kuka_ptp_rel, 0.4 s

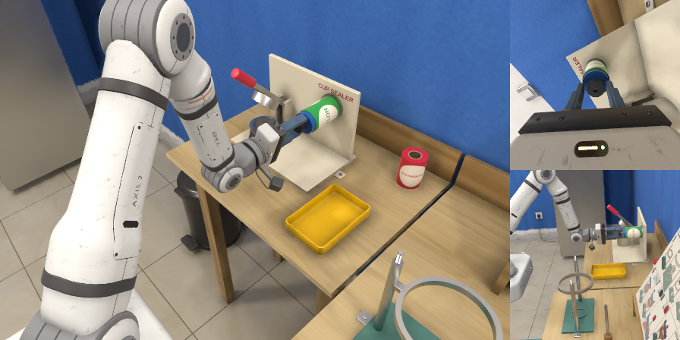R joints -29 40 125 30 -77 -76, 650 199 151, 100 0 0, 0 35 -94, 41. Torso joints 449. Base. Camera 101 -325 697, 46 59 -67, 75 -66 -6

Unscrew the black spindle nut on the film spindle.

PTP_REL {A1 0.07, A2 0.03, A3 0.10, A4 -0.22, A5 -0.09, A6 47.53}
